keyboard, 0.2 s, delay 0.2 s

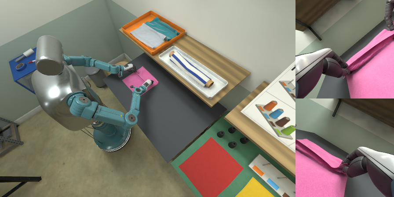R -121 1045 756, 14 87 47, 70 -42 58, 0, tips 14 51 120, 22 53 124, 4 58 126. L -267 1045 930, 40 90 16, -75 43 -50, 0, tips 14 -42 125, 22 -50 126, 4 -46 123. Base. Camera 1073, -11 86 50, 99 13 0

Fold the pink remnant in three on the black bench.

-
